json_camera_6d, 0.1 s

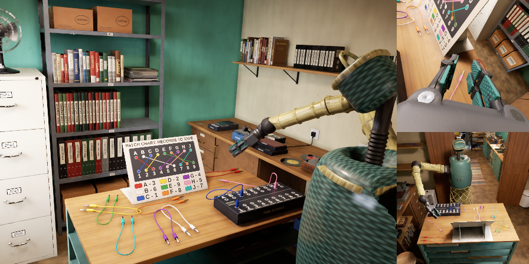R 194 103 1789, -77 59 23, 9 -25 96, 31. Camera 1575, 5 -96 -26
{"arm": {"position": [0.194, 0.103, 1.789], "rotation": [-0.629, -0.764, -0.145, 0.087, -0.255, 0.963], "gripper": 0.031}}

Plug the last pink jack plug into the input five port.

{"arm": {"position": [0.171, 0.143, 1.818], "rotation": [-0.541, -0.837, -0.079, 0.237, -0.241, 0.941], "gripper": 0.031}}
